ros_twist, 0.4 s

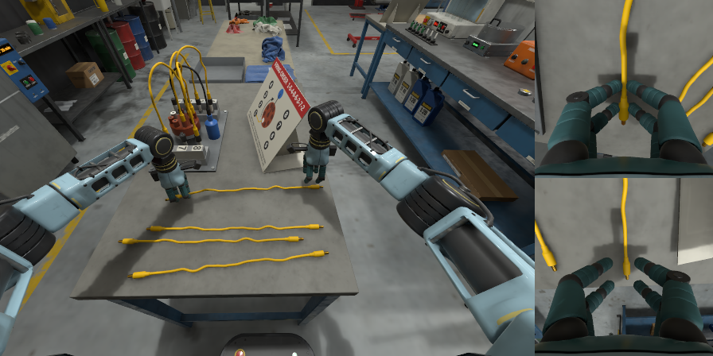R 592 -148 79, 0 0 -100, 100 -2 0, 27, tips 19 -22 131, 19 22 131, -19 22 131, -19 -22 131. L 540 282 41, 0 0 -100, -94 -33 0, 4, tips 18 10 130, 19 -10 130, -19 -12 131, -19 13 131. Base. Head 0 49. Camera 133 1 590, 66 0 -75, 0 -100 0

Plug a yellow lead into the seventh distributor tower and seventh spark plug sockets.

right_twist: {linear: {x: 0.007, y: 0.001, z: -0.111}, angular: {x: -0.03, y: -0.01, z: 0.12}}
right_gripper: {position: 0.013}
right_thumb: {thumb_x: 0.000, thumb_y: 0.004, thumb_z: 0.000}
right_index: {index_x: 0.000, index_y: 0.000, index_z: -0.003}
right_middle: {middle_x: 0.000, middle_y: -0.003, middle_z: -0.001}
right_ring: {ring_x: 0.000, ring_y: 0.002, ring_z: -0.001}
left_twist: {linear: {x: 0.000, y: 0.000, z: 0.000}, angular: {x: 0.00, y: 0.00, z: 0.00}}
left_gripper: {position: 0.000}
left_thumb: {thumb_x: 0.000, thumb_y: 0.000, thumb_z: 0.000}
left_index: {index_x: 0.000, index_y: 0.000, index_z: 0.000}
left_middle: {middle_x: 0.000, middle_y: 0.000, middle_z: 0.000}
left_ring: {ring_x: 0.000, ring_y: 0.000, ring_z: 0.000}
cmd_vel: {linear: {x: 0.000, y: 0.000}, angular: {z: 0.000}}
head: {pan: 0.00, tilt: 0.00}
